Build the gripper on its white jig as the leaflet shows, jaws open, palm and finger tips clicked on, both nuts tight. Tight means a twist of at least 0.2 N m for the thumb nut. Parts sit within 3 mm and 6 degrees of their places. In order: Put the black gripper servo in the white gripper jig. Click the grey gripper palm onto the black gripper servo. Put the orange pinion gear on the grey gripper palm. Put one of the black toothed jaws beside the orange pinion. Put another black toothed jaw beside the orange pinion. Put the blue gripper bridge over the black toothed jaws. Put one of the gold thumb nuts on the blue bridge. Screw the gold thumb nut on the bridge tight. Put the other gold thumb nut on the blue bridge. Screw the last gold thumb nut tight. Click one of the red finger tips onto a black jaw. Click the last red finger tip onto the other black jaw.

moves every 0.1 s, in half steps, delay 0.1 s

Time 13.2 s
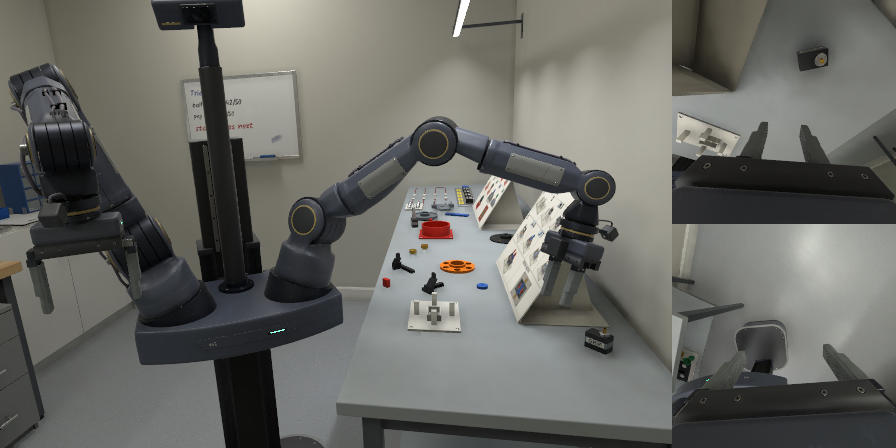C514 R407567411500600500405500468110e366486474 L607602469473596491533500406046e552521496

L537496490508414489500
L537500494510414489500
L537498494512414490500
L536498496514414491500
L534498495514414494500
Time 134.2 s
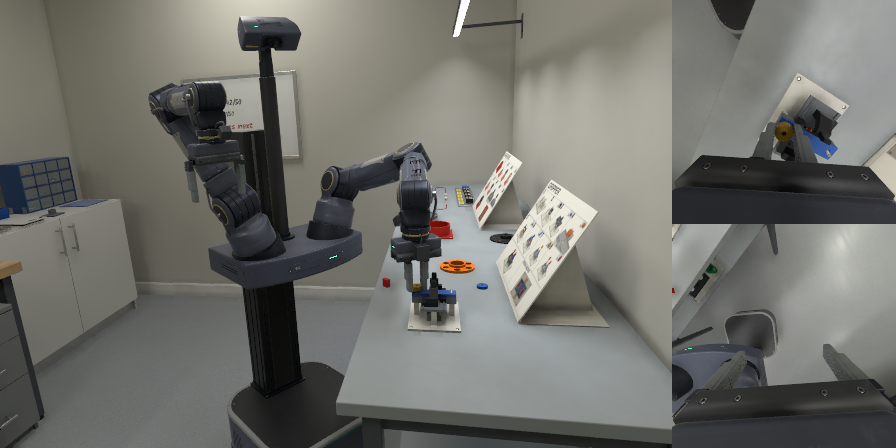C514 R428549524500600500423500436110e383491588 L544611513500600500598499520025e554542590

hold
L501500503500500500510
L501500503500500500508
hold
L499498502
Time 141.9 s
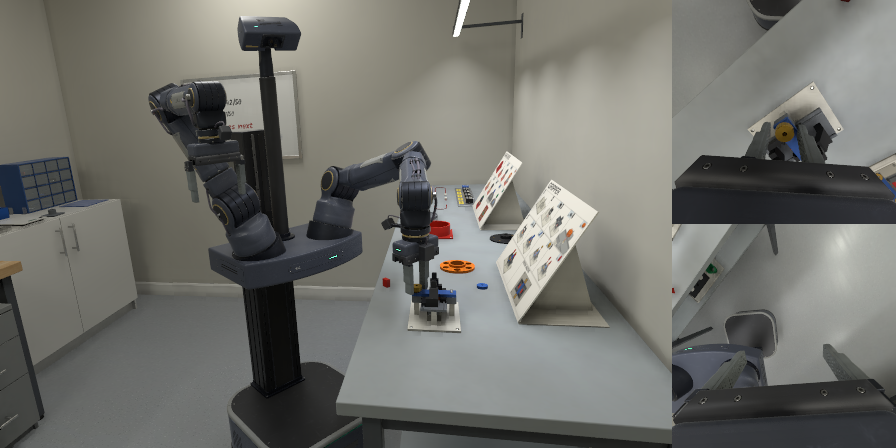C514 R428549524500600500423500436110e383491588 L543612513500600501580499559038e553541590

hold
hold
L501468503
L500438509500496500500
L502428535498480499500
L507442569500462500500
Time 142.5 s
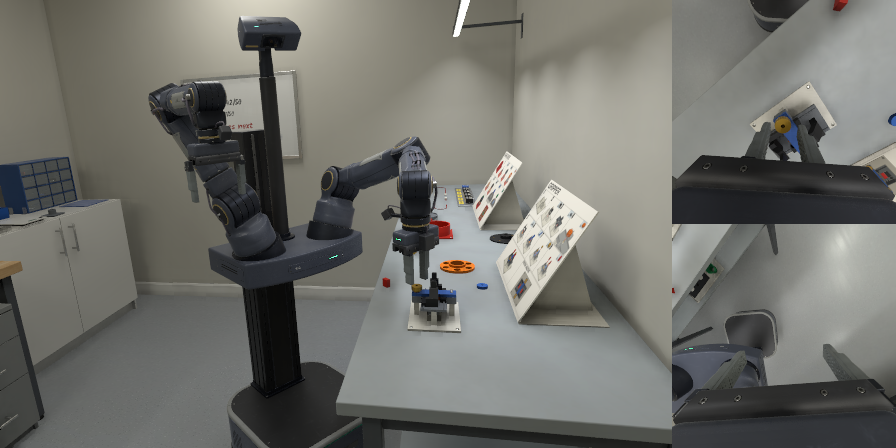C514 R428549524500600500423500436110e383491588 L544604514500600500579500561038e553538591

L514464602499450502500
L514486620499444502509e547444605
L515498632500442500500e538444612
L515500632502442501500e525444612
L516500630502444501500e511444609
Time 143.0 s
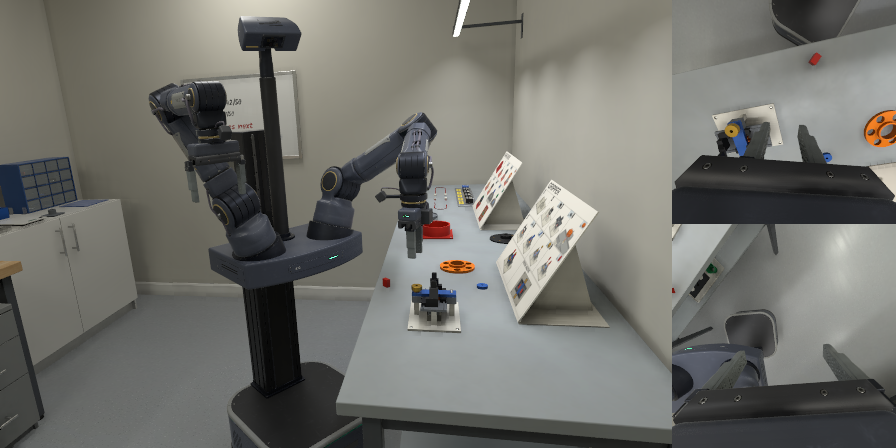C514 R428549524500600500423500436110e383491588 L547597542501600499543500590046e562522615

L517500633502442501500
L516500630502444501500
L515500632502444501500
L514500634500444500500
L514500629500444500500
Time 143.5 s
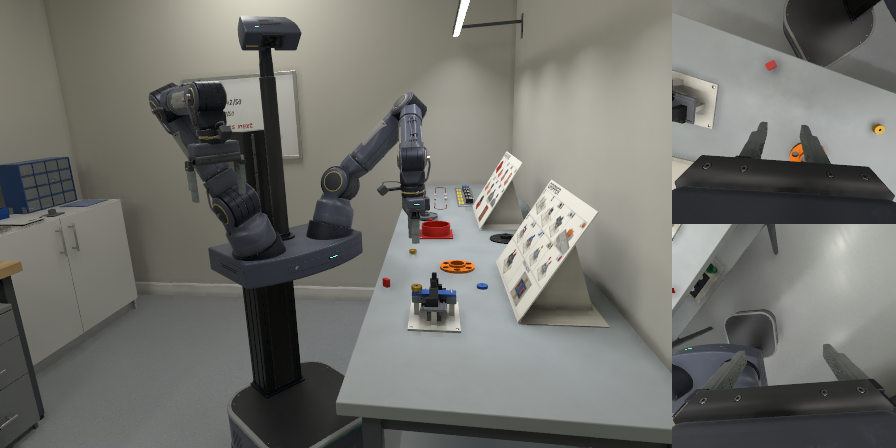C514 R428549524500600500423500436110e383491588 L552598576501600500493500600047e560507644

L515500632502442501500
L515500632501442503500
L514500629500444500500
L515502627500446500500
L514508625502446501500
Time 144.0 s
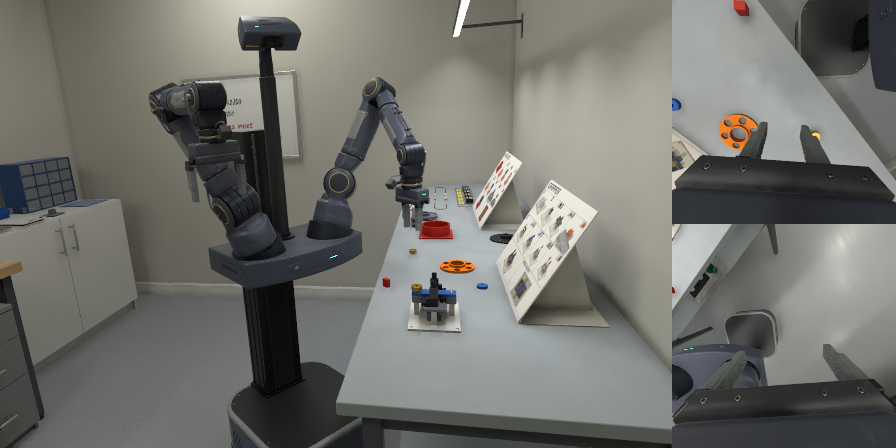C514 R428549524500600500423500436110e383491588 L556598610501600499444501583047e538492667

L514518620502446501500
L512542599500448500500
L508566572500454500500
L504570536502462501500
L501558512503472499500
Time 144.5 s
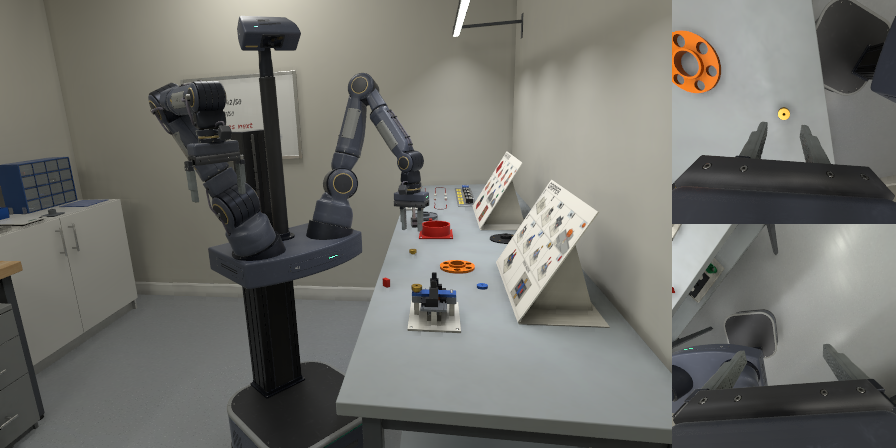C514 R428549524500600500423500437110e383491588 L559609635500600499413500549047e525487670

L500534500501486498500
hold
hold
L499498502500500500500
hold
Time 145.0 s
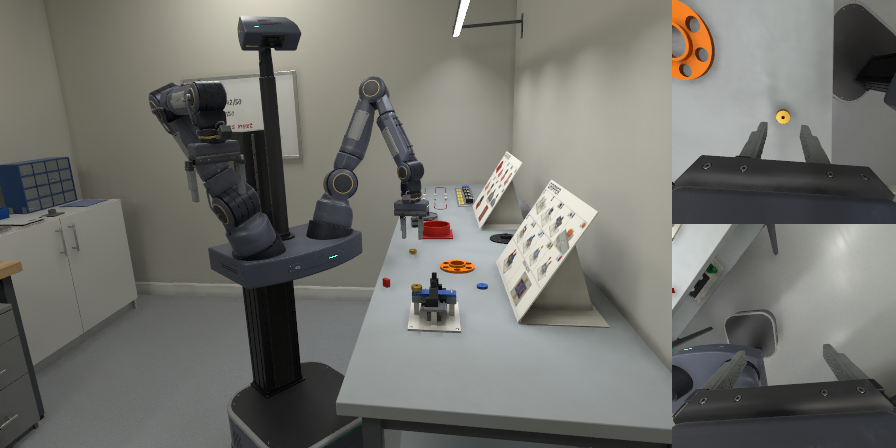C514 R428549524500600500423500436110e383491588 L560615636500600500409500541047e534491671

L500500500
hold
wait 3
L498500499
hold
hold
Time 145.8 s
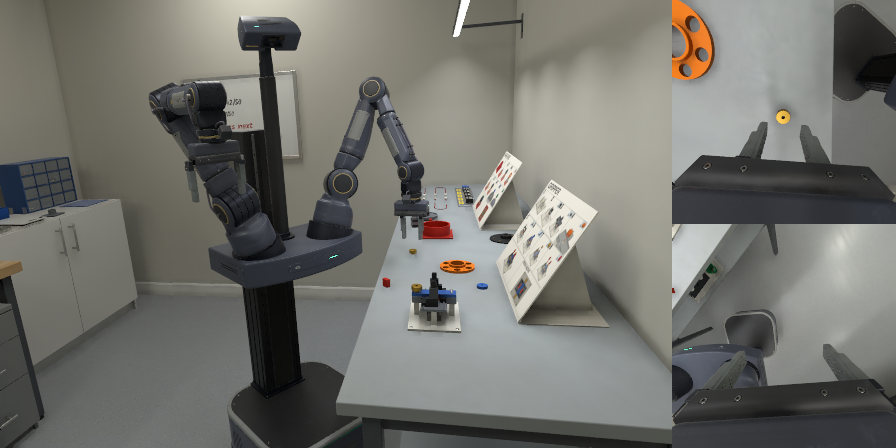C514 R428549524500600500423500436110e383491588 L560615635500600500409500541047e534491671

hold
L499518497500528500500
L500538496500552500500
L499546497500550500500e557536507
L501542498500534500500
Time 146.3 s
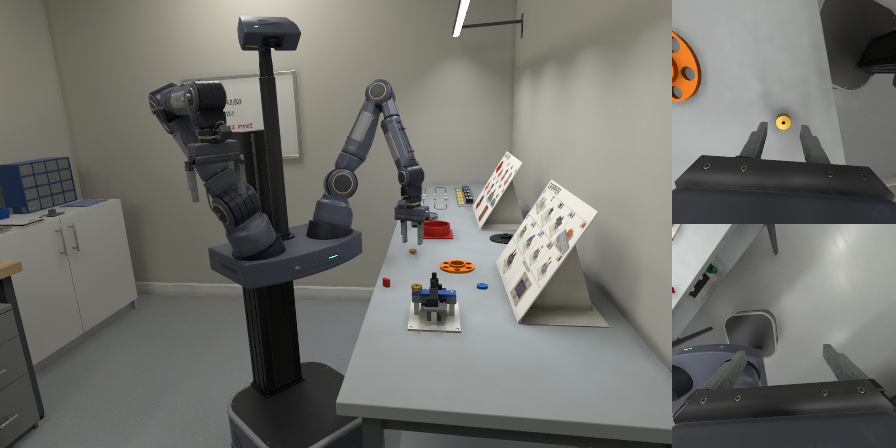C514 R428549524500600500423500436110e383491588 L560620635500600500420500561047e539494671

L500534500500518500500
L500528500
hold
L500504500
hold
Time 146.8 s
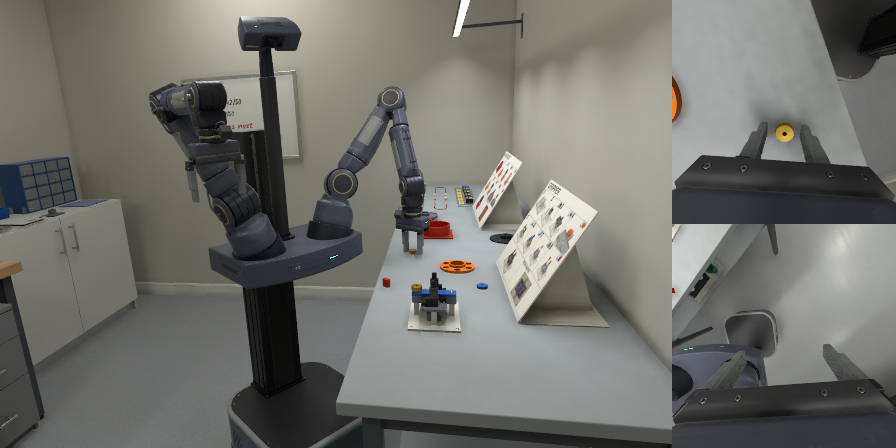C514 R428549524500600500423500436110e383491588 L560627634500600500428500569047e549500671

L497500501
hold
hold
L499498502500500500460
L499498502500500500460
L500500500501500498460
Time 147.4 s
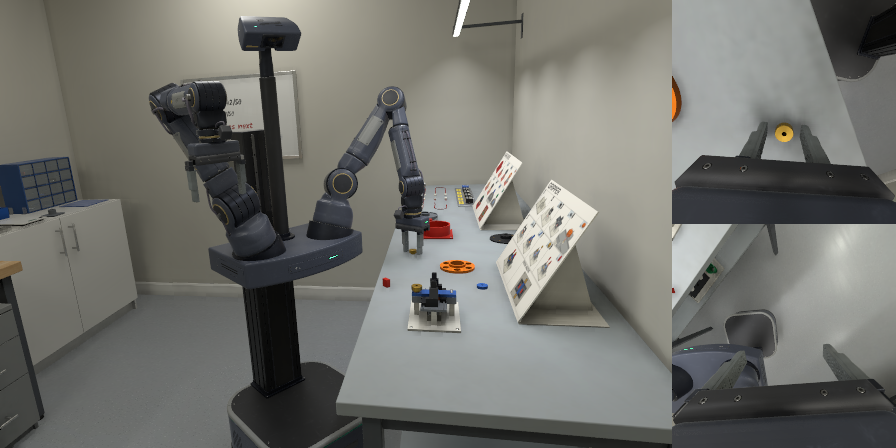C514 R428549524500600500423500436110e383491588 L560627634500600500428500569047e549500671

L500500500
L499498502500500500500
L499498502
hold
hold
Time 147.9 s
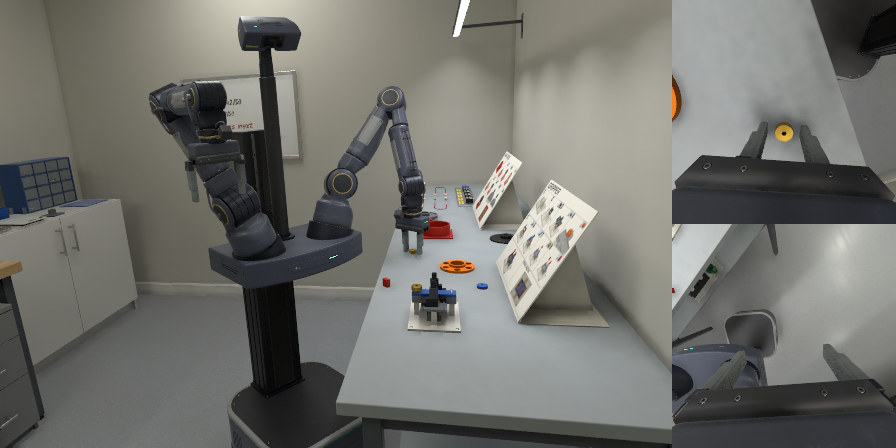C514 R428549524500600500423500436110e383491588 L560627635500600500428500569038e549500671

L498500499500500500469
hold
hold
L499500502
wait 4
L499466502
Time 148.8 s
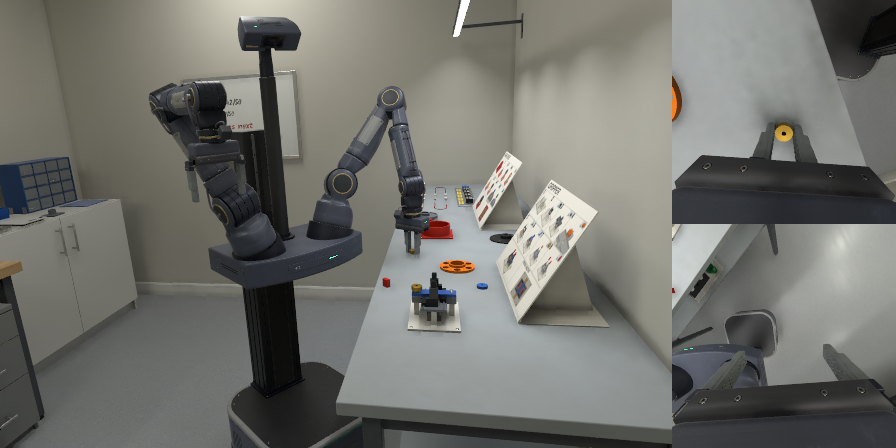C514 R428549524500600500423500436110e383491588 L560627634500600500428500569025e549500671

L499428502500498500500
L500394500500490500500
L498380490500482500500
L501390451500478500500
L502420409499476502500
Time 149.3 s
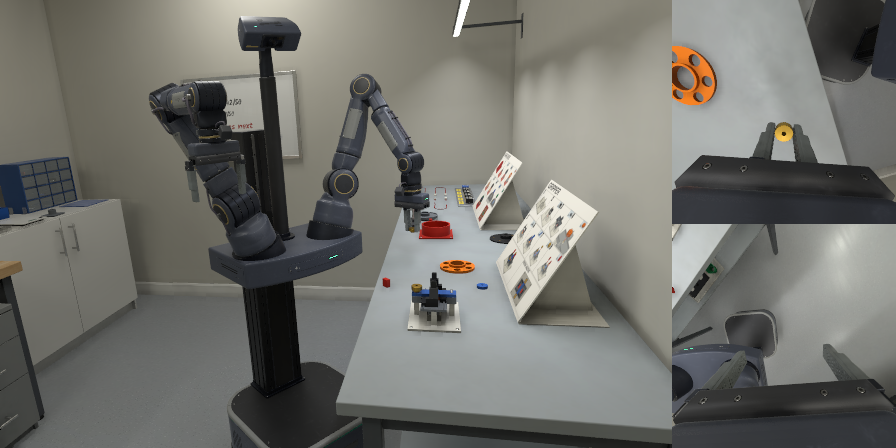C514 R428549524500600500423500436110e383491588 L560605633501600501422500563025e527488670

L506454379499474502500
L507482366499474502500
L506496359498474499500
L505498361498476499500
L506498359498474499500
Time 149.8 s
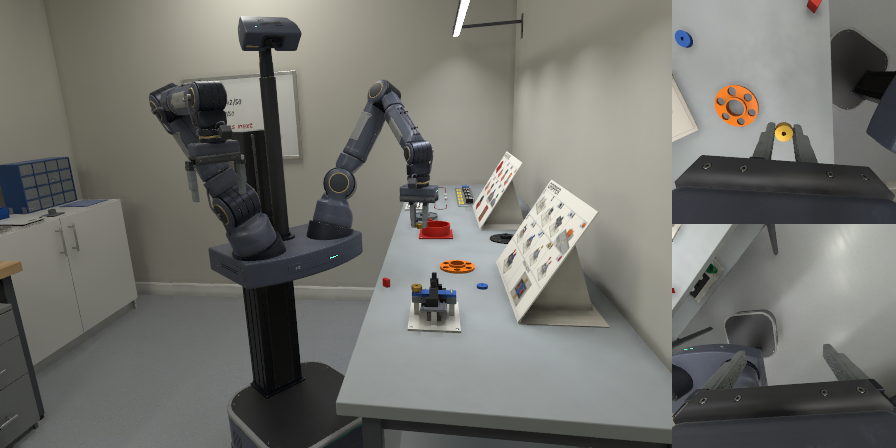C514 R428549524500600500423500436110e383491588 L561596600500600501410500543025e542494666

L506498363498474499500e578556403
L504498362498474499500
L503498364498476499500
L505498361498476499500
L506498363498474499500
